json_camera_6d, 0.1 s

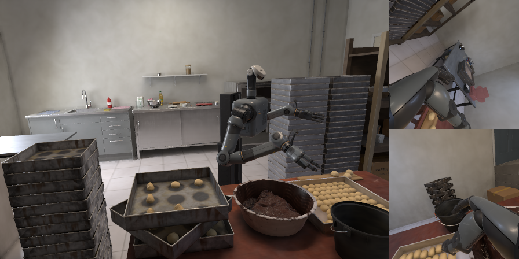R 580 172 1140, 77 62 -17, -31 13 -94, 67, tips 16 5 123, 27 89 125, 6 89 125, -13 40 67. L 920 -107 1750, 43 17 -88, -85 -23 -47, 96, tips 17 13 122, 29 -106 123, 6 -107 125, -18 -107 121. Base. Camera 722, -4 -97 -23
{"right": {"position": [0.580, 0.172, 1.140], "rotation": [0.560, -0.776, -0.290, -0.310, 0.129, -0.942], "gripper": 0.067, "thumb": [0.016, 0.005, 0.123], "index": [0.027, 0.089, 0.125], "middle": [0.006, 0.089, 0.125], "ring": [-0.013, 0.040, 0.067]}, "left": {"position": [0.920, -0.107, 1.750], "rotation": [0.286, -0.957, -0.049, -0.854, -0.232, -0.465], "gripper": 0.096, "thumb": [0.017, 0.013, 0.122], "index": [0.029, -0.106, 0.123], "middle": [0.006, -0.107, 0.125], "ring": [-0.018, -0.107, 0.121]}, "base": [0.000, 0.000, 0.000]}

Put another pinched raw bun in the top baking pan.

{"right": {"position": [0.622, 0.177, 1.175], "rotation": [0.568, -0.782, -0.257, -0.251, 0.133, -0.959], "gripper": 0.067, "thumb": [0.017, 0.005, 0.124], "index": [0.028, 0.089, 0.125], "middle": [0.006, 0.089, 0.125], "ring": [-0.013, 0.040, 0.066]}, "left": {"position": [0.920, -0.108, 1.750], "rotation": [0.286, -0.957, -0.048, -0.855, -0.232, -0.464], "gripper": 0.096, "thumb": [0.017, 0.013, 0.122], "index": [0.029, -0.106, 0.124], "middle": [0.006, -0.107, 0.125], "ring": [-0.018, -0.107, 0.121]}, "base": [0.000, 0.000, 0.000]}
